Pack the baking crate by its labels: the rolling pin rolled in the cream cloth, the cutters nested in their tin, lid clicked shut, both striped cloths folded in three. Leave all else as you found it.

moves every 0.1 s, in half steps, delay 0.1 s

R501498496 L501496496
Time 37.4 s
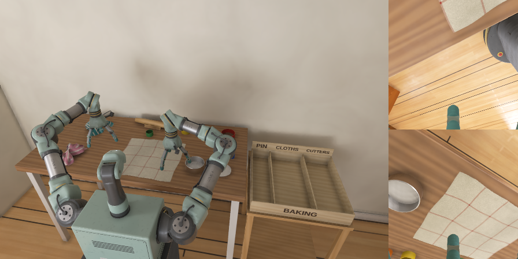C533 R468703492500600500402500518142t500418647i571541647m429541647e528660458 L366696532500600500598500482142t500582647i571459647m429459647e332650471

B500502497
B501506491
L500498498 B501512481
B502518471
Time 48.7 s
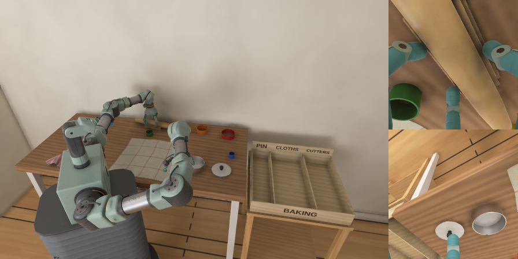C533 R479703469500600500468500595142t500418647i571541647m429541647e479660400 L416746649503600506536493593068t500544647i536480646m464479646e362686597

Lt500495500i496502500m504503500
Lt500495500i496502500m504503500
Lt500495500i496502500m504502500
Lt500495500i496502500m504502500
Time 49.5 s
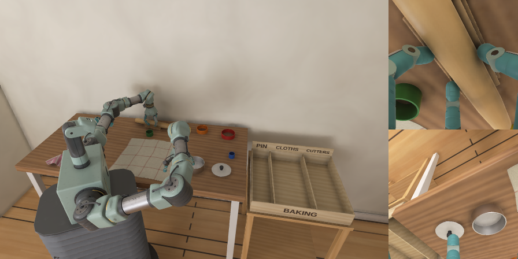C533 R479703469500600500468500595142t500418647i571541647m429541647e479660400 L416746649503600506536493593051t500538646i527484647m473484647e362686597

Lt500501500i496503500m504503500
Li496503500m504503500
Li496503500m505503500
Li495503500m505504500
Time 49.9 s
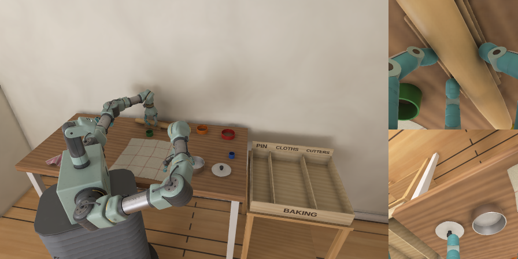C533 R479703469500600500468500595142t500418647i571541647m429541647e479660400 L416746649503600506536493593047t500540646i523486647m477486647e362686597

Li495503499m505504499
Lt500500501i495504499m505504499
Li495504499m505504499
Lt500499500m505504500
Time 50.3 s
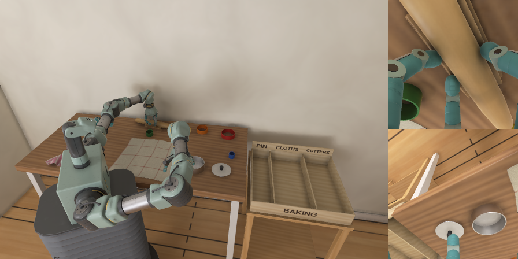C533 R479703469500600500468500595142t500418647i571541647m429541647e479660400 L416746649503600506536493593041t500543647i518488647m482488647e362686597

Li501501500m504504500
Lt500498499m505504499
Lt500499499m506505499
Lm506505499
Lt500499500m506505499
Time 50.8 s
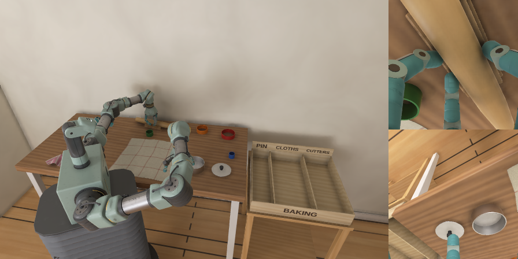C533 R479703469500600500468500595142t500418647i571541647m429541647e479660400 L416746649503600506536493593039t500544647i518489647m486490648e362686597

Lt500499500m506506499
Lt500499500m506506499
Lt500499500m507507498
Li498501499m504505497
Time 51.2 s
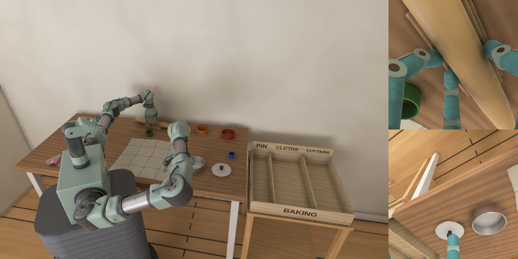C533 R479703469500600500468500595142t500418647i571541647m429541647e479660400 L416745649503600506536493593037t500545647i519490647m489491649e362686597

Lt500489498i488507494m514511490
Lt500479495i478513487m523516482
Lt500472492i475515483m527520476
Lt500472492i480513486m520518481
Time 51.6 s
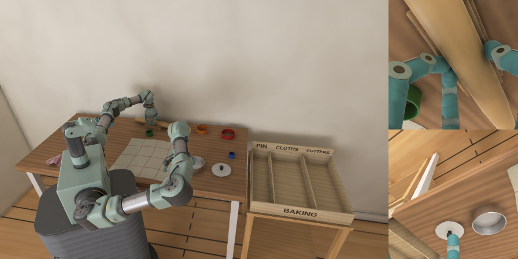C533 R479703469500600500468500595142t500418647i571541647m429541647e479660400 L416746649503600506536493593027t500545647i510493643m498493645e362686597

Lm520518482
Li481513486m520519482
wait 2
L499488498
L499480498m519520481
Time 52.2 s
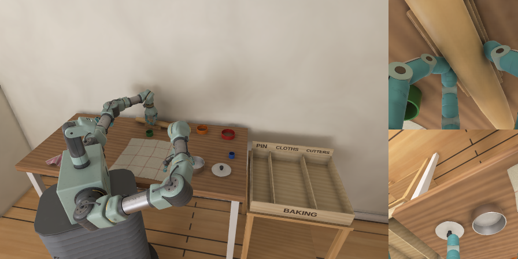C533 R479703469500600500468500595142t500418647i571541647m429541647e479660400 L416746649503600506536493593026t500544647i509493643m498493645e362686597

L499468496
L499460494
L498454489
L497454487t500472491m518521481
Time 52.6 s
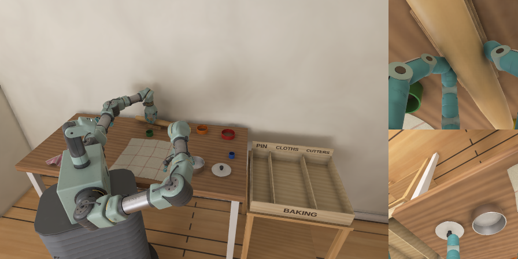C533 R479703469500600500468500595142t500418647i571541647m429541647e479660400 L416742650503600506536493593025t500544647i509493643m499494645e362685597

L497454485
L495456485
L495456485
L495458485t500473492m517522482
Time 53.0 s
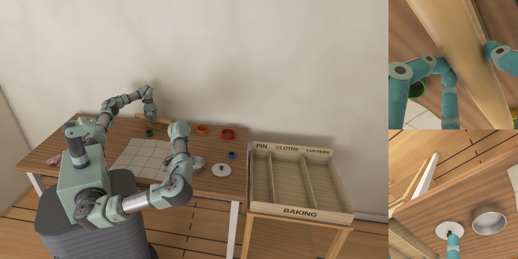C533 R479703469500600500468500595142t500418647i571541647m429541647e479660400 L416735648503600506536493593025t500544646i509493643m499493645e361682597

L497464487
L496472489
hold
hold
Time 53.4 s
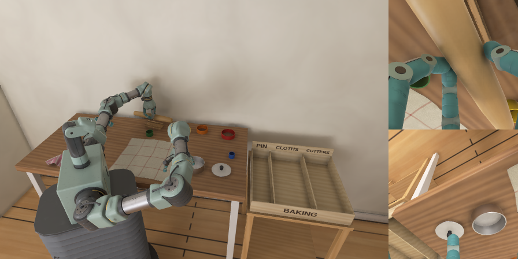C533 R479703469500600500468500595142t500418647i571541647m429541647e479660400 L415730646503600506536493593025t500544646i509493643m498494645e360680597

Lm516523482
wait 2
L499492479500498500500
L501492459500496500500
L503490435498492501500m515524483
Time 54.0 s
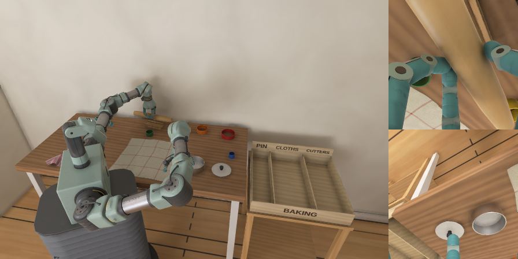C533 R479703469500600500468500595142t500418647i571541647m429541647e479660400 L415729646503600506536493593025t500544646i509493643m498494645e360680597

L502490420498490501500
L503490410496488501500
L503490408498488501500
L503490408495488503500
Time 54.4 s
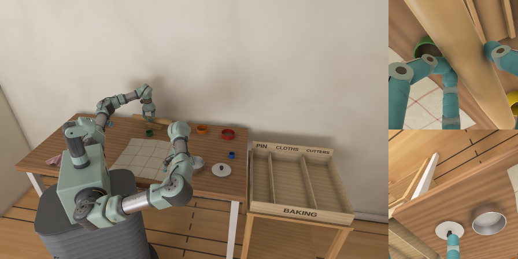C533 R479703469500600500468500595142t500418647i571541647m429541647e479660400 L416729634502600505531495595025t500544646i508493643m498494645e354682597

L503490408495488503500
L503490408495488503500
L503492408496490501500e498494500
L505492411496490501500
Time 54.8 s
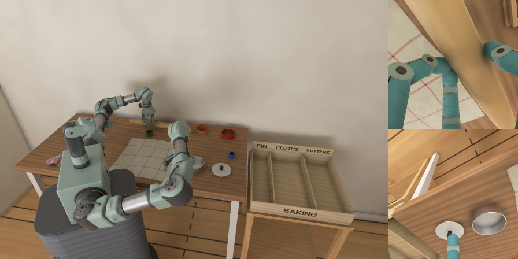C533 R479703469500600500468500595142t500418647i571541647m429541647e479660400 L417728617500600503523497597025t500544646i508493643m498494645e351683597

L503494410496490501500m523518478
L501496410498492501500
L501500408
L501502408
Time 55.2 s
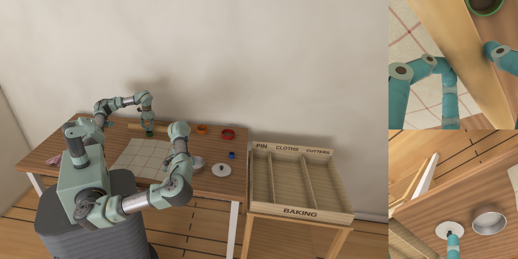C533 R479703469500600500468500595142t500418647i571541647m429541647e479660400 L418728602499600501518499598025t500544646i509493643m498494645e350683597

L501502408
L499504409
L499504409
L499504409
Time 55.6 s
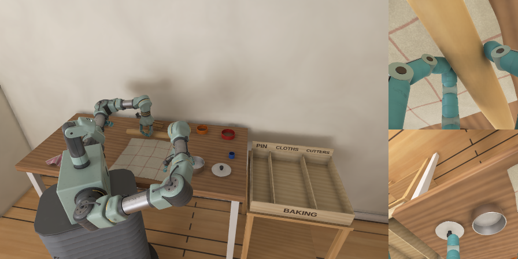C533 R479703469500600500468500595142t500418647i571541647m429541647e479660400 L418729588498600501518499598025t500544646i509493643m498494645e351683597

L499504409
L499504409
L499506409
L499506409
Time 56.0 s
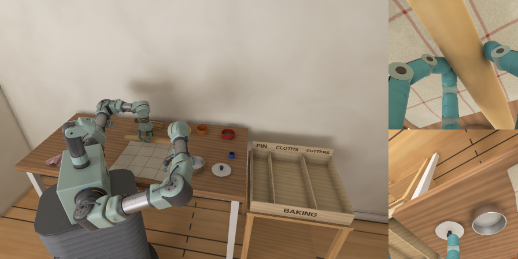C533 R479703469500600500468500595142t500418647i571541647m429541647e479660400 L419731571499600501518499598025t500544646i509493643m498494645e354682597

L498508411e546480496
L497514417
L497522423
L496536431
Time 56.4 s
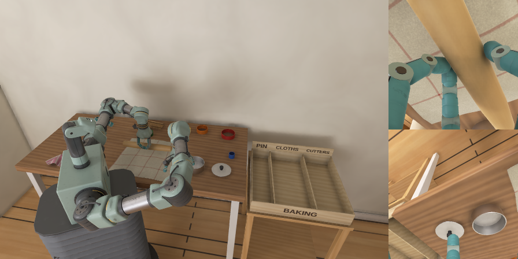C533 R479703469500600500468500595142t500418647i571541647m429541647e479660400 L419733557499600501518499598025t500544646i509493643m498494645e361680597

L494544439i481513485m521519479
L494542455
L493534470
L496518483
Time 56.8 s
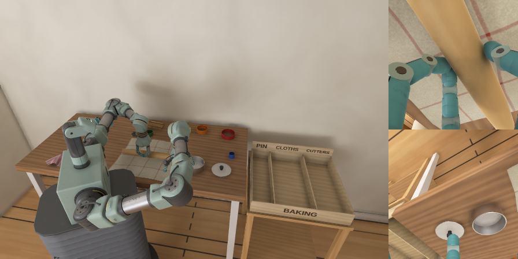C533 R479703469500600500468500595142t500418647i571541647m429541647e479660400 L418740548498600501518499598025t500544646i509493643m498494645e369681596

hold
hold
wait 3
L498496500
L500496500
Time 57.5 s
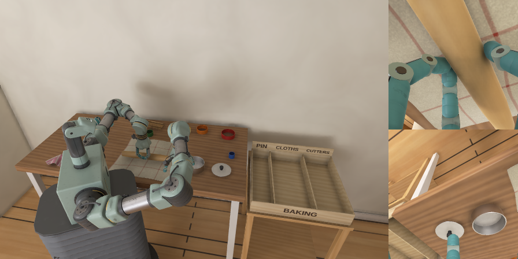C533 R479703469500600500468500595142t500418647i571541647m429541647e479660400 L418743546499600501518500598025t500544646i509493643m498494645e370682596

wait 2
L499496498
Lm521520479
hold
L499498498
L499500498
L499504498
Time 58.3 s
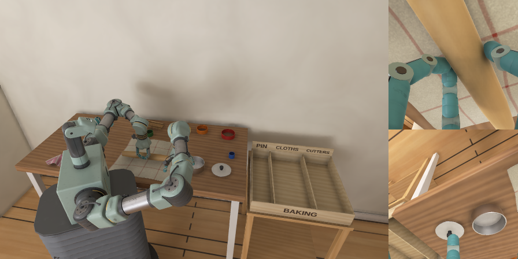C533 R479703469500600500468500595142t500418647i571541647m429541647e479660400 L418743547499600501518500598025t500544646i509493643m498494645e370682596

L499504498
L499504498
L499504498
L499504498
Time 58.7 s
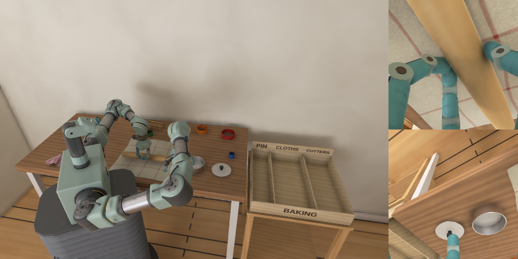C533 R479703469500600500468500595142t500418647i571541647m429541647e479660400 L418744547498600500518500598025t500544646i509493643m498494645e370683596

L499504498
L499502498
hold
Lm520521479
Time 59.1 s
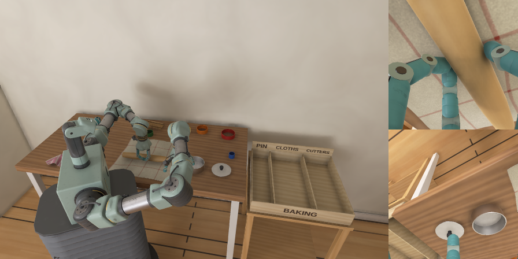C533 R479703469500600500468500595142t500418647i571541647m429541647e479660400 L418746547499600501518500598025t500544646i509493643m498494645e370683596

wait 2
L499498496
L499500496
hold
L499498498
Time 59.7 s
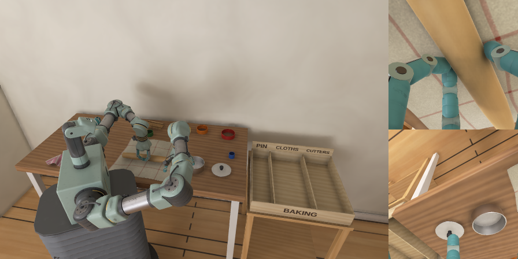C533 R479703469500600500468500595142t500418647i571541647m429541647e479660400 L418746547499600501518500598025t500544646i508493643m498494645e370683596

hold
hold
L499498498
L499500498
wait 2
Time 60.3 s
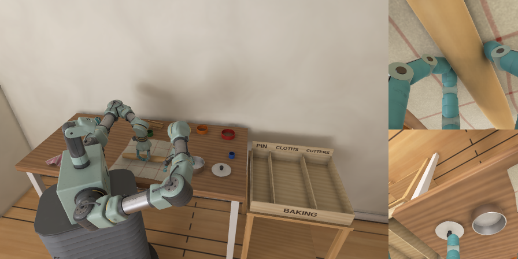C533 R479703469500600500468500595142t500418647i571541647m429541647e479660400 L418747546499600501518500598025t500544646i509493643m498494645e370684596

L499500498t500479495i486510490m517514486
Lt500493499i495504497m506506496
Lt500501500i501500500m499500500
Lt500502500i502499500m498499500
Lt500503500i502498500m497499500
Lt500503500i503498500m497499500
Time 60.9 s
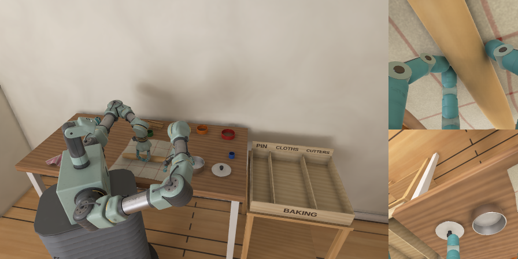C533 R479703469500600500468500595142t500418647i571541647m429541647e479660400 L418747546499600501518499598030t500547646i511492644m496492646e370684596

Lt500511500i519490502m479491500
Lt500518500i530484503m469486501
Lt500517500i530484502m466484501
Lt500508500m474487501
